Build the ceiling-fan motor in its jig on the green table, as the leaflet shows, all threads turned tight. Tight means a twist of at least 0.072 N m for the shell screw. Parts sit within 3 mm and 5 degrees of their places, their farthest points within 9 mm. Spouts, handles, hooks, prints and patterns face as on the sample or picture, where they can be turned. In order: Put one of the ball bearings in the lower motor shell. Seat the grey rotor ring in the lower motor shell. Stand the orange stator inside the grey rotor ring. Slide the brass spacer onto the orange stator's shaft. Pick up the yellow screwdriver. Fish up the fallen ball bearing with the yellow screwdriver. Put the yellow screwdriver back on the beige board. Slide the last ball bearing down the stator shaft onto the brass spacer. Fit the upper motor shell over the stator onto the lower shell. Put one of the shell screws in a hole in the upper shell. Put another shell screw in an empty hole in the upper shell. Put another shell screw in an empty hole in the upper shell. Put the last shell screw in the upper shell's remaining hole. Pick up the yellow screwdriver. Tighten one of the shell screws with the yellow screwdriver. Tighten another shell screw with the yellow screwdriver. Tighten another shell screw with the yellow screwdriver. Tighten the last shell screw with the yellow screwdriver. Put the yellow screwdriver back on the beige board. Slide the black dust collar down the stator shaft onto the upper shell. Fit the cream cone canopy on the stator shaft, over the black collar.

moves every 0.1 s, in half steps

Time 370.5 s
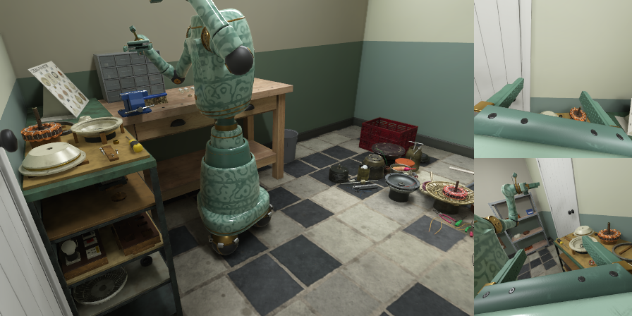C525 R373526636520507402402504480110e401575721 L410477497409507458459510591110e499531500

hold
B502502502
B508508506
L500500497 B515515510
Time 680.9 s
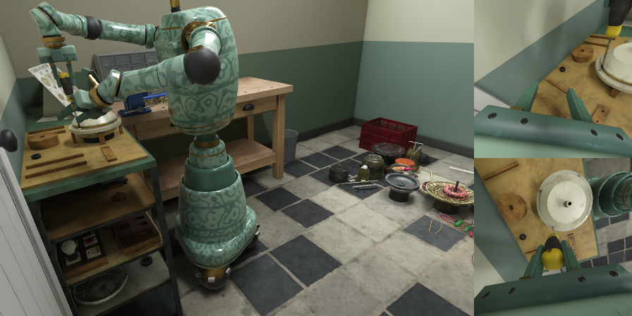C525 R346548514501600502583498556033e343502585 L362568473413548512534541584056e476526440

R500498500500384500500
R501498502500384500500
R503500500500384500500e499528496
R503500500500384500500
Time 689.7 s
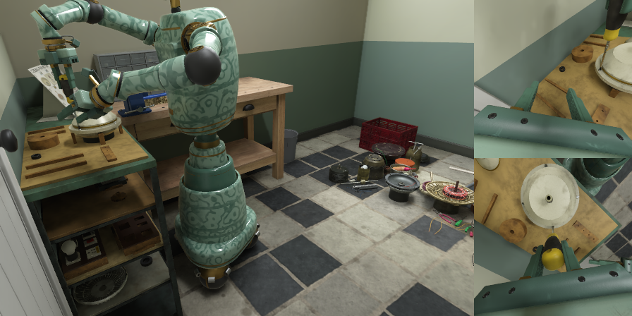C525 R346550513501600501600499490032e349485585 L363568473413548512534541584056e476527440

R498508504502622499500e498500501
R498508504502622499500e496506501
R500508503502620499500e497504503
R500506503502612499500e500498500
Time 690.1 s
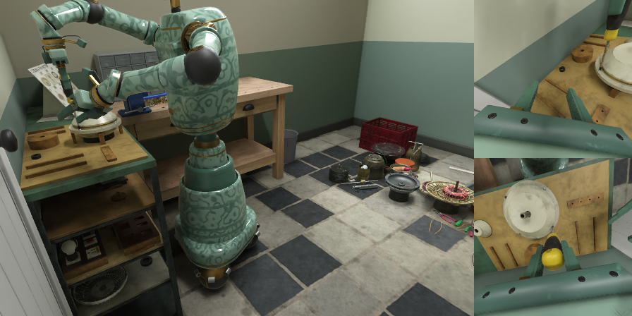C525 R346550514502600500546499411032e349485586 L363568474413548512534541584056e476527440

R500498503502572499500
R501490502501520502500
R501488502501458502500
R501492502500410500500
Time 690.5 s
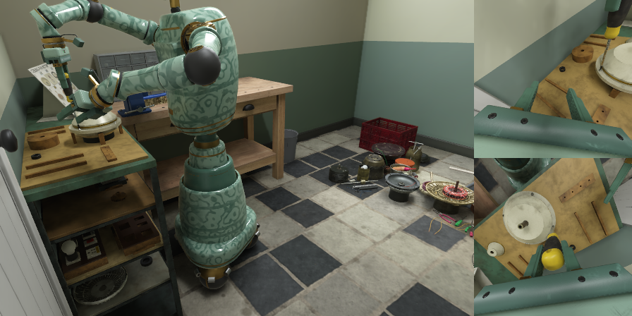C525 R346549514502600501523500403032e349485586 L362568473413548512534541584056e476527440

R500498503502390499500
R500500500502384499500
R502500499500384500500
R501500502500386500500
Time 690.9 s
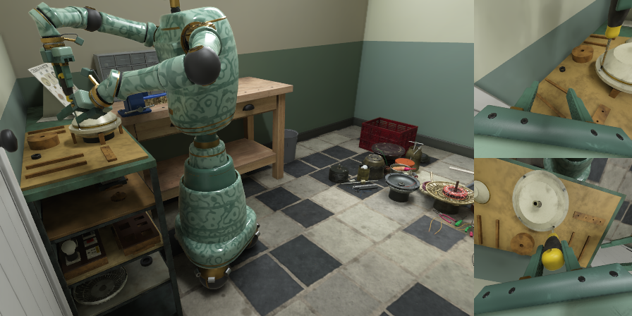C525 R346549514502600502592499462032e345493585 L362568473413548512534541584056e476527440

R501498502500386500500
R501498502499384498500
R503500500499384498500
R501500502500384500500
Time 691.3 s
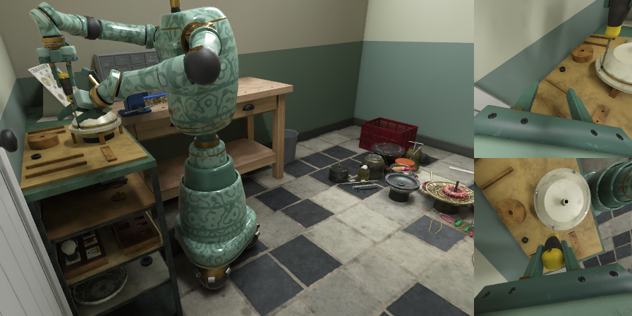C525 R346549514501600502589498546032e343502585 L362568473413548512534541584056e476527440

R503500500500384500500
R503498500500384500500
R501498502500386500500
R501500502500384500500
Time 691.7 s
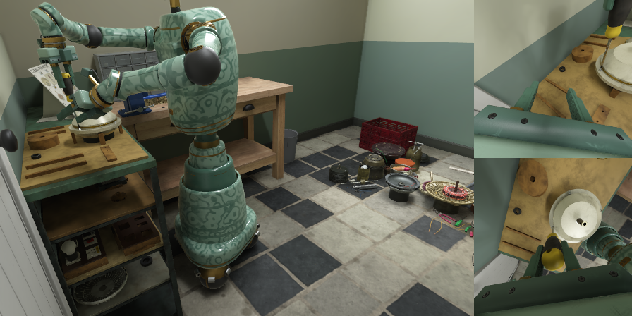C525 R346548514500600501521499598032e343510584 L362568473413548512534541584056e476527440

R501500502500386500500
R500498500500384500500
R502498499500384500500e502514499
R503500500500386500500e500504500
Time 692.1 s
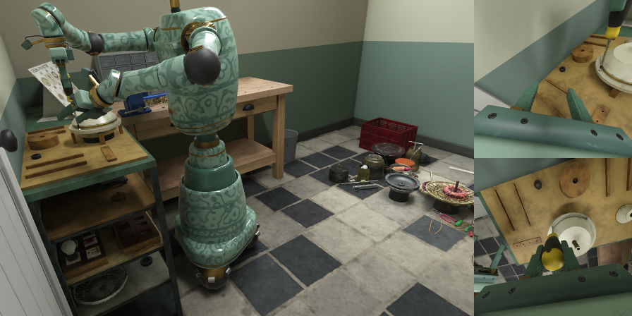C525 R346548514500600500448499585032e343516583 L362568473413548512534541584056e476527440

R501498502500384500500e498500504
R501498502499384498500e497498505
R500500500499386498500e498504501
R500502500500392500500e502510499
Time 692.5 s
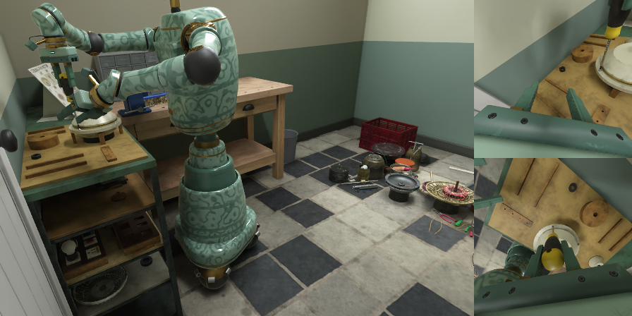C525 R346549514500600499401500516032e343516583 L362568473413548512534541584056e476527440

R501508502500430500500e500506500
R501512502e498504504
R500510500e498502504
hold
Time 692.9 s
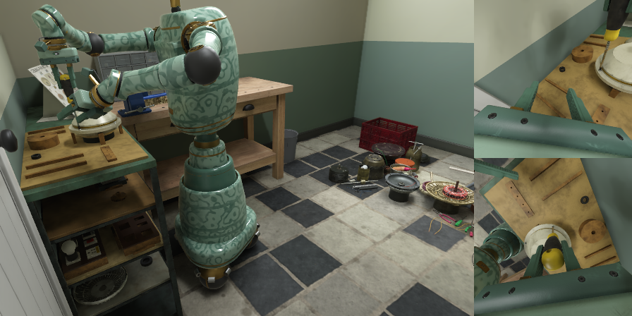C525 R346550514501600499403500474032e343517583 L363568474413548512534541584056e476526440

R500508500
hold
R498508501500508500500
R498508501500550500500
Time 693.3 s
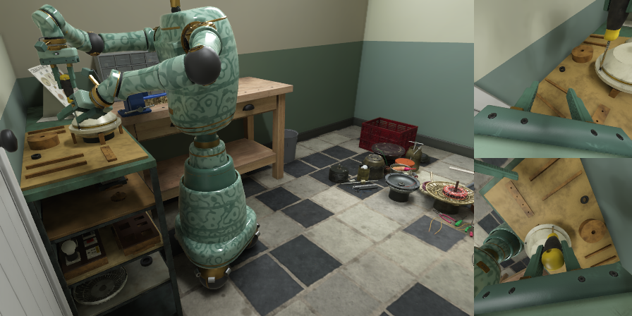C525 R346550514501600499403500475032e343516583 L363568473413548512534541584056e476526440

R500508500500594500500
R500508500500616500500
R500508500501620502500
R500508500501620502500
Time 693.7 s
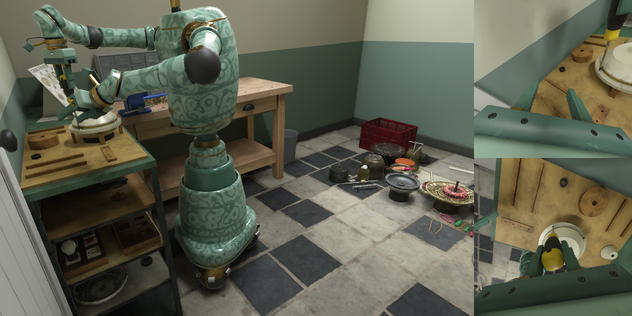C525 R346550514500600499414500550032e342509585 L363568474413548512534541584056e476526440

R498508501501620502500
R498508501501622502500
R498508501501622502500
R498508501501620502500
